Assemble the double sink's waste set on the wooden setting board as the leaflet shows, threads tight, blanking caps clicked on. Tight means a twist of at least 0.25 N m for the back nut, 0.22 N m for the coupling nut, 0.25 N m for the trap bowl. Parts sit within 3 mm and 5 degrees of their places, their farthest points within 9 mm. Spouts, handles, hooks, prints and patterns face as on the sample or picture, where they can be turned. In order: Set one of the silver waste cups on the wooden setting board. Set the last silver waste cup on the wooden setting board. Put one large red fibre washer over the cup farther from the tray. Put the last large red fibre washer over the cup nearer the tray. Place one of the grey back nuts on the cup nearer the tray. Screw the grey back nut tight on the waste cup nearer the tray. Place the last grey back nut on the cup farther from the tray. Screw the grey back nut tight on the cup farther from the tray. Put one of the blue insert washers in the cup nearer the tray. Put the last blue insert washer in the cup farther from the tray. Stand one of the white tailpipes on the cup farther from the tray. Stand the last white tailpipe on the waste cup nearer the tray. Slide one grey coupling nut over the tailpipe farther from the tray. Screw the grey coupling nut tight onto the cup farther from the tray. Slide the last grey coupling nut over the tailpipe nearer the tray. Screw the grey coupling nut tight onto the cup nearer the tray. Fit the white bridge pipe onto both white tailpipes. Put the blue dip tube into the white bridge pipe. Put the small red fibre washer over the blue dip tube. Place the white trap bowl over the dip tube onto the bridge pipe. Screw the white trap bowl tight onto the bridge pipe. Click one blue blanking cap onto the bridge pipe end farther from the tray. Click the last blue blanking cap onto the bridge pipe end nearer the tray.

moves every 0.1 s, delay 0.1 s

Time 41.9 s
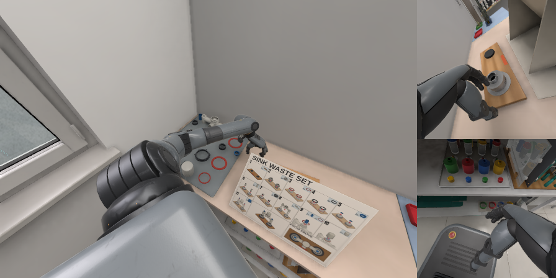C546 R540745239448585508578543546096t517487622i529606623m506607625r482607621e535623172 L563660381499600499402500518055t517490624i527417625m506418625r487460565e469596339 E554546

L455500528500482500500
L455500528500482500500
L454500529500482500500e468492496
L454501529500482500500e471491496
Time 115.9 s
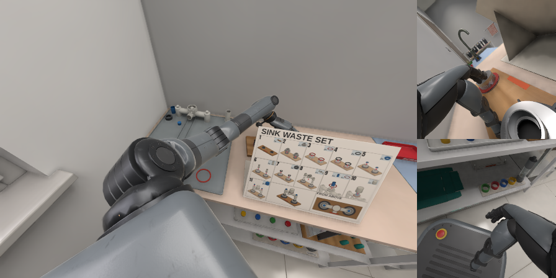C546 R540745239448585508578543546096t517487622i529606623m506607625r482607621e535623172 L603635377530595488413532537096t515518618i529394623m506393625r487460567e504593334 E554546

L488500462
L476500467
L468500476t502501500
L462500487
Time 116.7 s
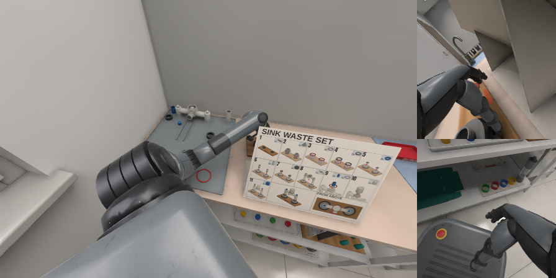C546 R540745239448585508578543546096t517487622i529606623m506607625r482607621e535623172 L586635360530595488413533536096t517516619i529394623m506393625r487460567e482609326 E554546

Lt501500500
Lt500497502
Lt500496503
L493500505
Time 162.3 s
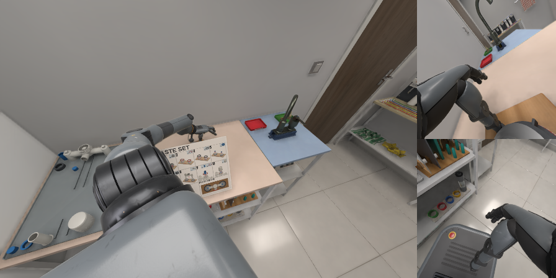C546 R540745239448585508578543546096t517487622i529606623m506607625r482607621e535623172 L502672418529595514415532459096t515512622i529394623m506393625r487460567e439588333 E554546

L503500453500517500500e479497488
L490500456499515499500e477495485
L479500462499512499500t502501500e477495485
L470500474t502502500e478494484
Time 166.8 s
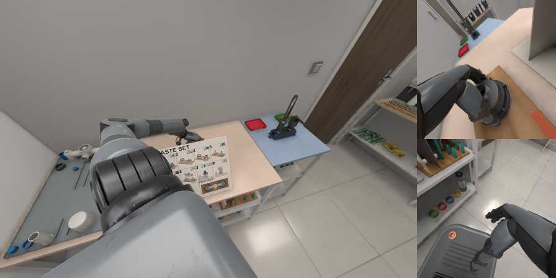C546 R540745240448585509578543546096t517487622i529606623m506607625r482607621e535623173 L478677405501600501406502465081t516504623i528407625m506405625r487458557e430577333 E554546

L500506503500506500500
L500506503500508500500
L500507503500508500500
L500508503500508500500
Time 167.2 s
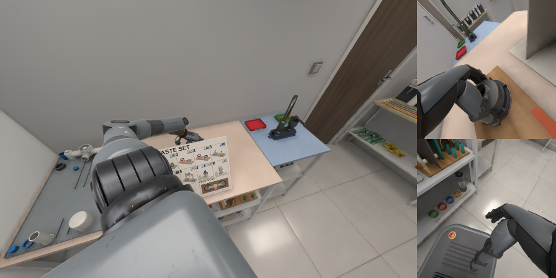C546 R540745240448585509578543546096t517487622i529606623m506607625r482607621e535623173 L478677406502600501404502473081t517504623i528407625m506406625r487458556e432579334 E554546

L500508503500509500500
L500508502500509500500
L500508502500509500500
L500503503499497500500
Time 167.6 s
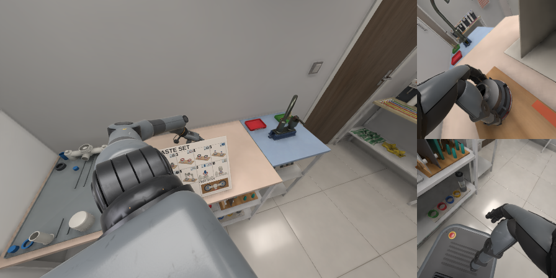C546 R540745240448585509578543546096t517487622i529606623m506607625r482607621e535623173 L478677406502600502401502484081t519504623i528407625m506406625r487458556e434582335 E554546

hold
Lt503446492m500525496r500499500
hold
Lt505446493
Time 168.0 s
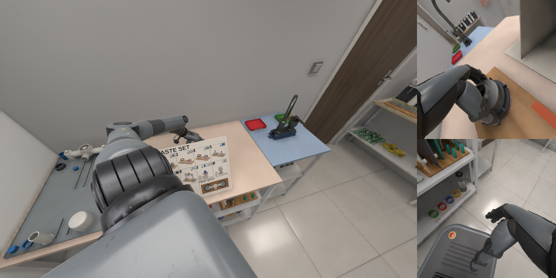C546 R540745240448585509578543546096t517487622i529606623m506607625r482607621e535623173 L478677406502600501402502480081t516504623i528407625m506406625r486458556e433581334 E554546

L501502503t502469500i499515500m500514499
L500501501t500497500i500501500m500501500r500501500
L500500500t500501500i500499500m500499500
Lt500501500i500499500m500498500
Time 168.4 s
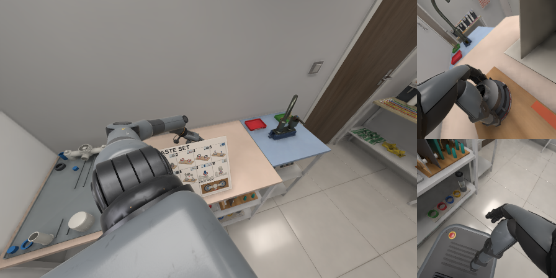C546 R540745239448585509578543546096t517487622i529606623m506607625r482607621e535623172 L478677405502600501402502480083t516505623i528406624m506405625r486458556e432580333 E554546

L501495500t500501500i500499500m500498500
L501486502t500502500i500498500m500497500
L499478503t500506499i501491500m500491500r500501503
L499475502t501506499i501490499m500490500r500501505
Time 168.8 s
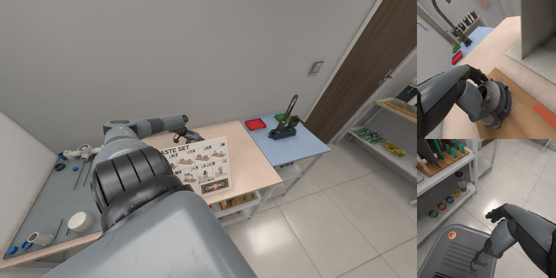C546 R540745239448585508578543546096t517487622i529606623m506607625r482607621e535623172 L478673406502600501402502480089t516508623i528403625m506402625r487458556e430576333 E554546

L499480500t501504499r500501508
L500490500i500498499
L501498500r500500505
hold
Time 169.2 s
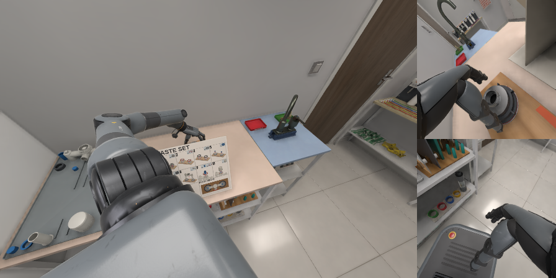C546 R540745239448585508578543546096t517487622i529606623m506607625r482607621e535623172 L478667406501600501402502480096t517513622i529397624m506393625r487460564e428572333 E554546

hold
hold
L500500499
hold
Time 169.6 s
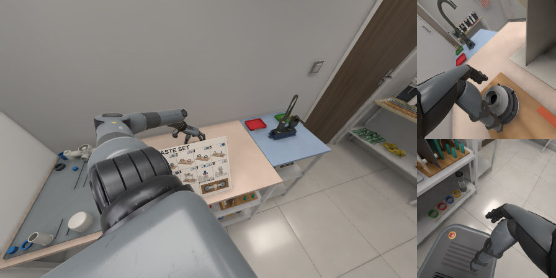C546 R540745239448585508578543546096t517487622i529606623m506607625r482607621e535623172 L478667406502600501402502480096t517513622i529398625m506393625r487459566e428572333 E554546

L501498500t500490502i500501500m500503500
L507490502500498500500t500485502i499506500m500508500e499488502
L514480505500495500500t500482502i499510500m500512500e500479506
L526475509500490500500t500487500m500512500
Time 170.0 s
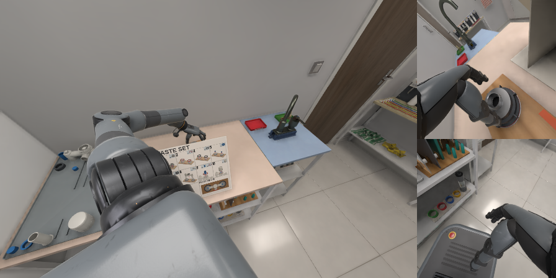C546 R540745239448585508578543546096t517487622i529606623m506607625r482607621e535623172 L481663407502600501403502476080t517500624i528405626m506400625r487459566e428568334 E554546

L537473512500486500500t500488500i499508499m500512500
L543472514500485500500t500493500i499509499m500512500
L544471515500485500500t500494500i500499500m500503500
L543471514500484500500t500486499i500502500m500503500r500500499
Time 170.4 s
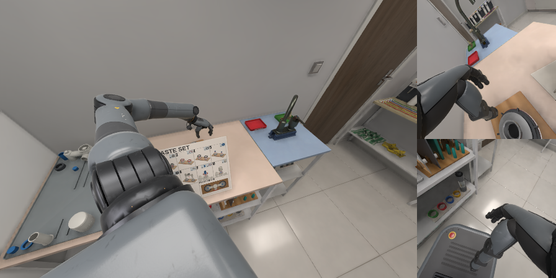C546 R540745239448585508578543546096t517487622i529606623m506607625r482607621e535623172 L498651413501600501410501456058t517489624i527414625m506414625r487459566e433558340 E554546

L543471512500484500500t500499500i500503500m500502500r500500501
L543470507500484499500i500504500m500505500
L543469503501484499500i500504500m500505500
L543468497501484499500i500503500m500503500
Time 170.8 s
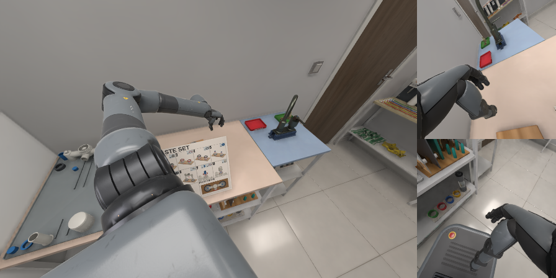C546 R540745239448585508578543546096t517487622i529606623m506607625r482607621e535623172 L516638417500600502423501437053t517486624i527416625m506417625r487459567e439553344 E554546

L542468492500484499500
L540468486500483500500
L538468481500483500500
L535469476500484499500
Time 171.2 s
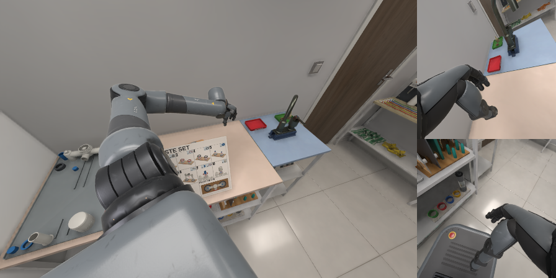C546 R540745239448585508578543546096t517487622i529606623m506607625r482607621e535623172 L534624411500600502440501420052t517487624i527419625m506418625r487459567e443556346 E554546

L533470472500485499500
L532471469500485500500
L531472467500485500500
L528475469500486500500
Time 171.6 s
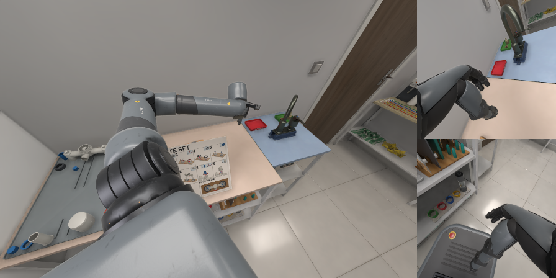C546 R540745239448585508578543546096t517487622i529606623m506607625r482607621e535623172 L548612398500600502460502408052t517487624i527419625m506418625r487459567e451561349 E554546

L525477473500487500500
L521481478500489500500
L516486483499492501500
L510491489499495501500
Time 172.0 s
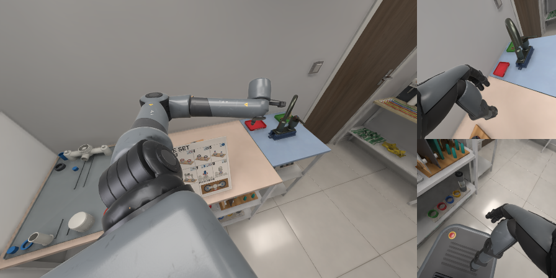C546 R540745239448585508578543546096t517487622i529606623m506607625r482607621e535623172 L558603388500600502476502403052t517487624i527419625m506418625r487459567e461566351 E554546

L505495494500497500500
L502498497
hold
hold
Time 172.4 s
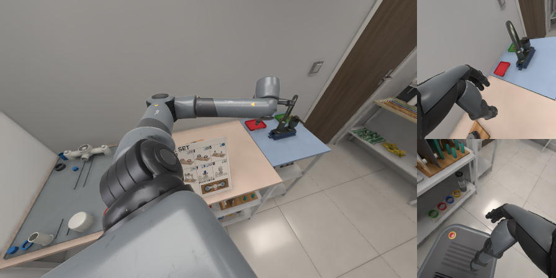C546 R540745239448585508578543546096t517487622i529606623m506607625r482607621e535623172 L559602387500600502478502402052t517487624i527419625m506418625r487459567e464566352 E554546

hold
hold
B497500491
B492500476
B487500458
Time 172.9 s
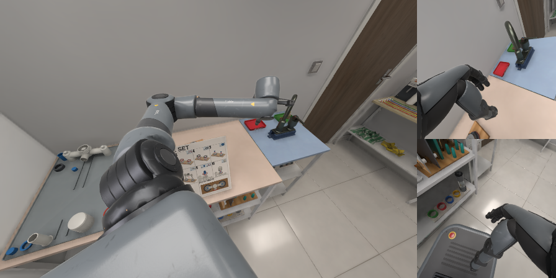C546 R540745239448585508578543546096t517487622i529606623m506607625r482607621e535623171 L559602386500600502478502402052t517487624i527419625m506418625r487459567e463566351 E554546

L500498497 B483501444
R500500498 L501498497 B480501434
B478502430
L501500500 B478502429
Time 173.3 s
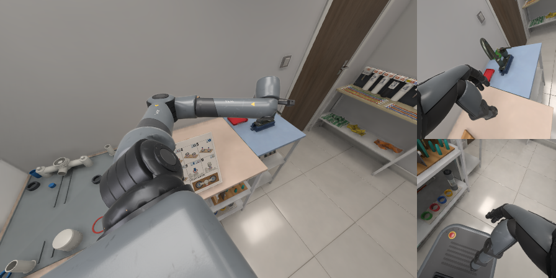C546 R540745239448585508578543546096t517487622i529606623m506607625r482607621e535623172 L560602387500600502478502402052t517487624i527419625m506418625r487459567e464566352 E554546

L500500500 B480501435
B482501445
L499501501 B486501457
B491501471
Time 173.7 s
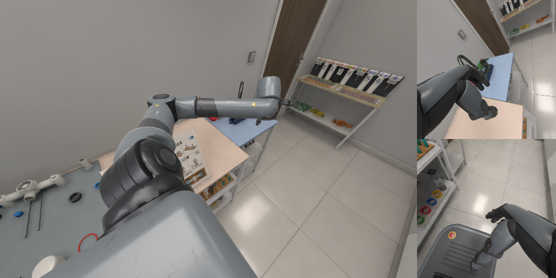C546 R540745239448585509578543546096t517487622i529606623m506607625r482607621e536623173 L560602387500600502478502402052t517487624i527419625m506418625r487459567e464566352 E554546

R500500501 L499500502 B495500489
L499501503 B491500500
B479500503
L497499499 B464500501
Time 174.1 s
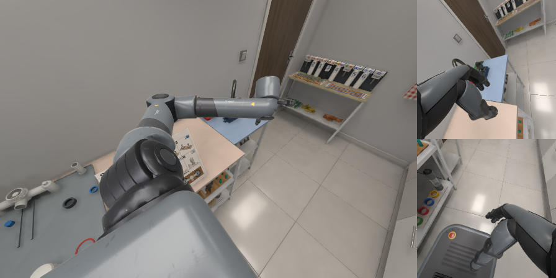C546 R539745238447585508577544546096t517487622i529606623m506607625r482607621e533623171 L559603386499600502478501402052t517487624i527419625m506418625r487459567e462566350 E554546

B452500500
B444500500
B441500500
B446500500
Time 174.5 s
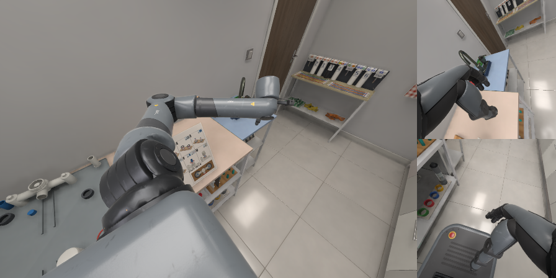C546 R540745240448585509578543546096t517487622i529606623m506607625r482607621e536623173 L560601387500600502478502402052t517487624i527419625m506418625r487459567e464566352 E554546

B454500500
B465500500
B480500499
B494500501
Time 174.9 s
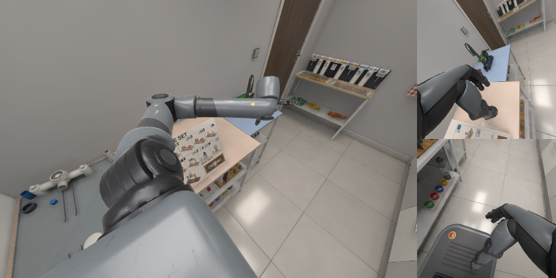C546 R541745240448585509578543546096t517487622i529606623m506607625r482607621e537623173 L560601387500600502478502402052t517487624i527419625m506418625r487459567e465566352 E554546

B501500507
B502500516
B500500527
L496499499 B500500536
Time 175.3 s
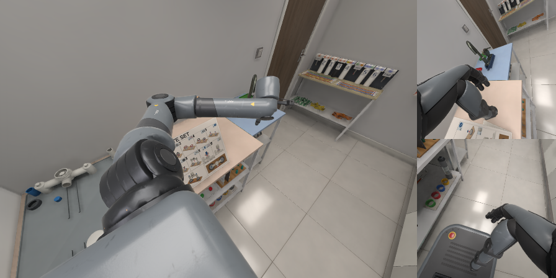C546 R539745239448585508578543546096t517487622i529606623m506607625r482607621e534623172 L559602387499600502478502402052t517487624i527419625m506418625r487459567e462566351 E554546

B500500544
R499500500 L497499500 B500500551
B499500558
B500500564
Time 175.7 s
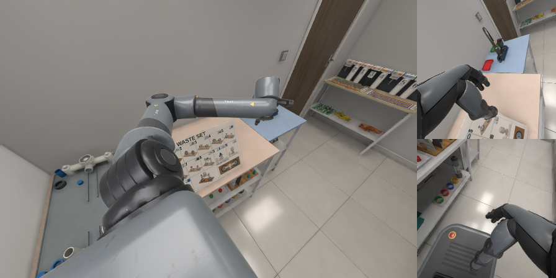C546 R540745239448585508578543546096t517487622i529606623m506607625r482607621e535623172 L559602387500600502478502402052t517487624i527419625m506418625r487459567e463566352 E554546

B500500570
R499499500 B500500574
L498499500 B500500578
B500500581
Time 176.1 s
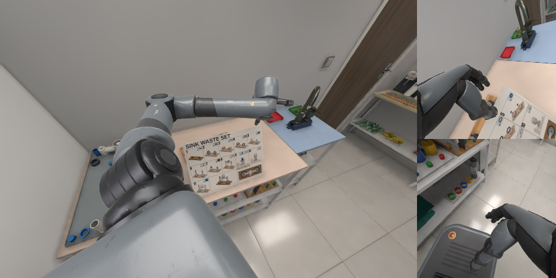C546 R540745239448585508578543546096t517487622i529606623m506607625r482607621e535623172 L559602387500600502478502402052t517487624i527419625m506418625r487459567e463566351 E554546

B500500582
B500500583
B500500582
B500500581
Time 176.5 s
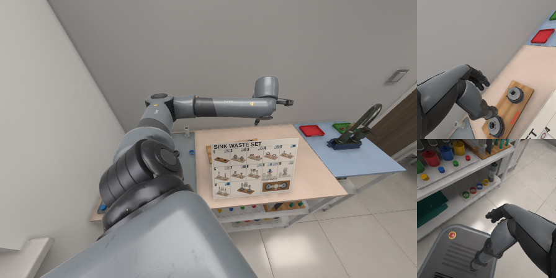C546 R540745239448585508578543546096t517487622i529606623m506607625r482607621e535623172 L559602387500600502478502402052t517487624i527419625m506418625r487459567e463566351 E554546

B500500578
R500500500 B500500574
B500500570
B500500564
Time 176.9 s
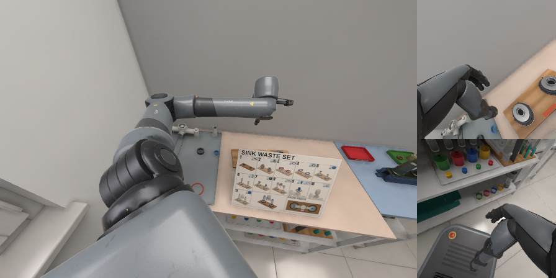C546 R540745239448585508578543546096t517487622i529606623m506607625r482607621e535623172 L559602387500600502478502402052t517487624i527419625m506418625r487459567e463566351 E554546

B500500558
L501500499 B500500550
B500500542
B500500534
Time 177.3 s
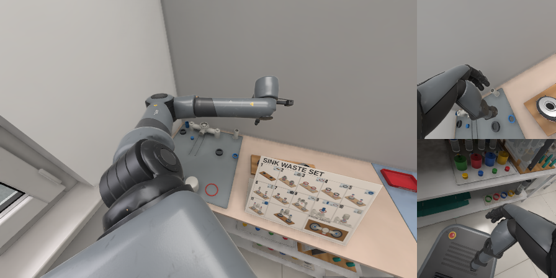C546 R540745239448585508578543546096t517487622i529606623m506607625r482607621e535623172 L559602387500600502478502402052t517487624i527419625m506418625r487459567e463566351 E554546

B500500525
L501500499 B500500516
R500500499 L502500499 B500500508
hold
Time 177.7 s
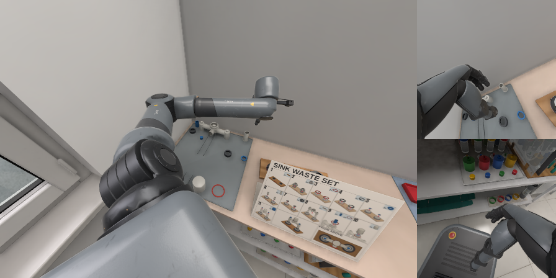C546 R540745239448585508578543546096t517487622i529606623m506607625r482607621e535623172 L559602387500600502478502402052t517487624i527419625m506418625r487459567e464566351 E554546

hold
hold
hold
L500513500
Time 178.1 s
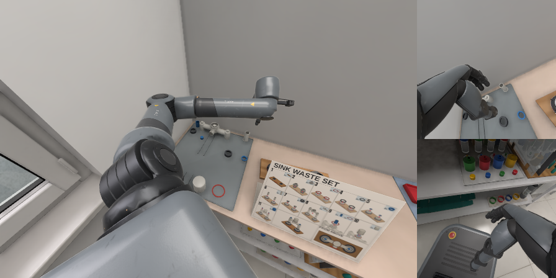C546 R540745239448585508578543546096t517487622i529606623m506607625r482607621e535623172 L559602387500600502478502402052t517487624i527419625m506418625r487459567e463566352 E554546

L500529501
L501543501
L501549502
L501554501499500500500
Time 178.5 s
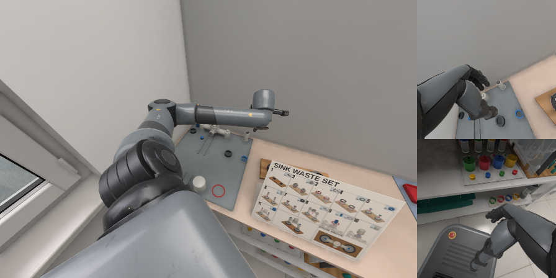C546 R540745239448585508578543546096t517487622i529606623m506607625r482607621e535623172 L560619387499600502478502402052t517487624i527419625m506418625r487459567e463573350 E554546

L501555501e502519494
L501555501e503519493
L501555501500500499500e505520492
L501555501
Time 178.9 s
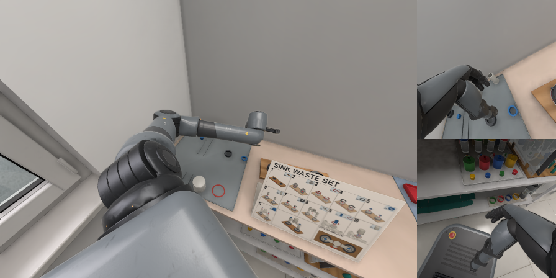C546 R540745239448585508578543546096t517487622i529606623m506607625r482607621e535623172 L560642388499600501478501402052t517487624i527419625m506418625r487459567e466582347 E554546

L500555501
L501552501
L500549501499500500500
L500541501
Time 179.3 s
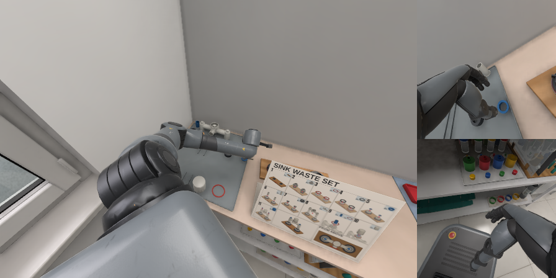C546 R540745239448585508578543546096t517487622i529606623m506607625r482607621e535623172 L560665388499600500478500402052t517487624i527419625m506418625r487459567e470591342 E554546

L501532501e509511493
L501520500e506506496
L500511500e503503498
L499506500
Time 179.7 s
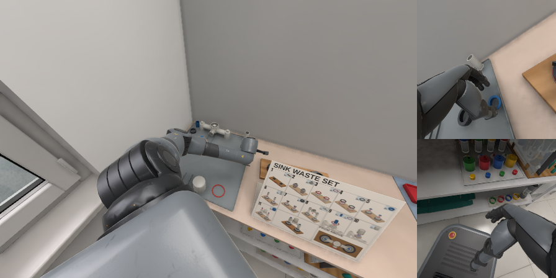C546 R540745239448585508578543546096t517487622i529606623m506607625r482607621e535623172 L560675388499600500478500402052t517487624i527419625m506418625r487459567e473595340 E554546

L500502500
hold
hold
hold
L499507499
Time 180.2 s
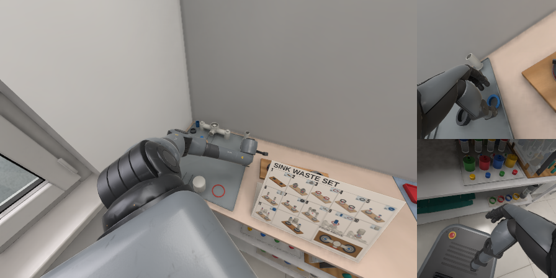C546 R540745239448585508578543546096t517487622i529606623m506607625r482607621e535623172 L560676388500600500478500402052t517487624i527419625m506418625r487459567e473595340 E554546

L498515497
L498516497
L500512498
L500507500
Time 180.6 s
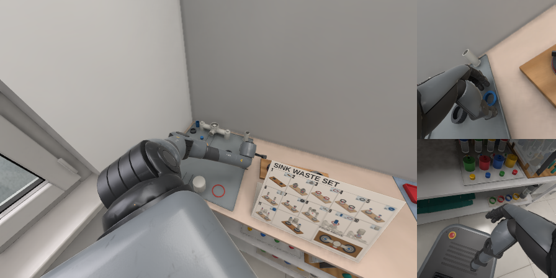C546 R540745239448585508578543546096t517487622i529606623m506607625r482607621e535623172 L559682387500600500478500402052t517487624i527419625m506418625r487459567e475597338 E554546

L500504500
L500502500
hold
hold
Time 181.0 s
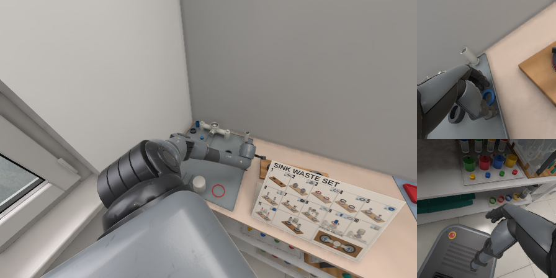C546 R540745239448585508578543546096t517487622i529606623m506607625r482607621e535623172 L559683387500600500478500402052t517487624i527419625m506419625r487459567e475598338 E554546

Lt500498500i500503500m500503500
Lt500492500i499508500m500509500
Lt500489500i499512500m500512500
Lt500489500i499512500m500512500
Lt500490500i499513500m500512500
Lt500499499i500501499m500501499
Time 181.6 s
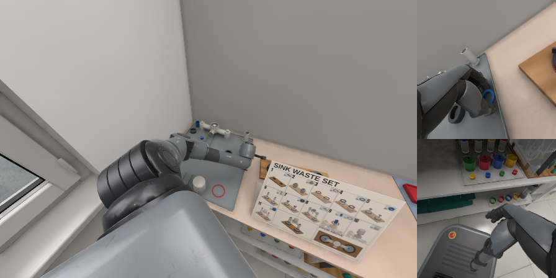C546 R540745239448585508578543546096t517487622i529606623m506607625r482607621e535623172 L559683387500600500478500402033t517479624i526431625m506430625r487459567e475598338 E554546

Lt501492498i500501499m500503498r500500498
Lt501485496i500503498m500504497r500500497
L501498500t501484496i500505498m500507497
L502489500500502500500t501484497i499508498m500509497r500500497
